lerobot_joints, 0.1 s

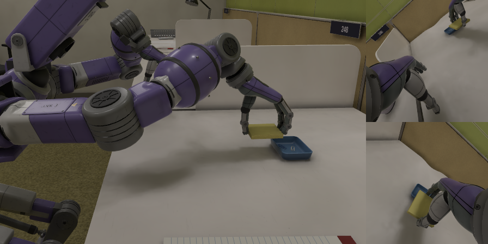R joints 141 29 -73 70 62 -79 39, 759 -149 66, 6 0 -100, 100 -1 6, 71, tips 16 4 125, 21 90 125, 4 90 125, -13 90 122. L joints 135 41 -51 125 73 -115 71, 517 123 99, 0 0 -100, -100 0 0, 96, tips 15 12 123, 21 -106 124, 4 -106 125, -13 -107 122. Torso joints 109. Camera 507 -943 361, 7 94 -33, 100 -7 0
{"right_j1.pos": 141.3, "right_j2.pos": 29.0, "right_j3.pos": -73.4, "right_j4.pos": 70.0, "right_j5.pos": 62.3, "right_j6.pos": -79.4, "right_j7.pos": 39.4, "right_grip.pos": 74, "right_thumb_x.pos": 15.9, "right_thumb_y.pos": 4.5, "right_thumb_z.pos": 124.7, "right_index_x.pos": 21.0, "right_index_y.pos": 90.2, "right_index_z.pos": 125.5, "right_middle_x.pos": 3.8, "right_middle_y.pos": 90.4, "right_middle_z.pos": 125.2, "right_ring_x.pos": -12.6, "right_ring_y.pos": 90.1, "right_ring_z.pos": 121.6, "left_j1.pos": 135.3, "left_j2.pos": 40.9, "left_j3.pos": -51.2, "left_j4.pos": 124.5, "left_j5.pos": 73.3, "left_j6.pos": -114.6, "left_j7.pos": 70.7, "left_grip.pos": 100, "left_thumb_x.pos": 15.1, "left_thumb_y.pos": 12.0, "left_thumb_z.pos": 123.1, "left_index_x.pos": 21.1, "left_index_y.pos": -105.7, "left_index_z.pos": 124.2, "left_middle_x.pos": 4.0, "left_middle_y.pos": -106.2, "left_middle_z.pos": 125.3, "left_ring_x.pos": -12.5, "left_ring_y.pos": -106.9, "left_ring_z.pos": 121.6, "t1.pos": 108.8}

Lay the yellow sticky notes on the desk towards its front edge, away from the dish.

{"right_j1.pos": 139.8, "right_j2.pos": 36.4, "right_j3.pos": -73.2, "right_j4.pos": 86.6, "right_j5.pos": 62.7, "right_j6.pos": -83.6, "right_j7.pos": 47.8, "right_grip.pos": 59, "right_thumb_x.pos": 15.7, "right_thumb_y.pos": 24.8, "right_thumb_z.pos": 123.7, "right_index_x.pos": 20.9, "right_index_y.pos": 80.4, "right_index_z.pos": 126.0, "right_middle_x.pos": 3.9, "right_middle_y.pos": 83.8, "right_middle_z.pos": 124.5, "right_ring_x.pos": -12.4, "right_ring_y.pos": 87.8, "right_ring_z.pos": 121.6, "left_j1.pos": 135.5, "left_j2.pos": 40.8, "left_j3.pos": -51.1, "left_j4.pos": 124.5, "left_j5.pos": 73.5, "left_j6.pos": -114.8, "left_j7.pos": 70.7, "left_grip.pos": 100, "left_thumb_x.pos": 15.1, "left_thumb_y.pos": 12.0, "left_thumb_z.pos": 123.1, "left_index_x.pos": 21.1, "left_index_y.pos": -105.7, "left_index_z.pos": 124.2, "left_middle_x.pos": 4.0, "left_middle_y.pos": -106.2, "left_middle_z.pos": 125.3, "left_ring_x.pos": -12.5, "left_ring_y.pos": -106.9, "left_ring_z.pos": 121.6, "t1.pos": 108.3}
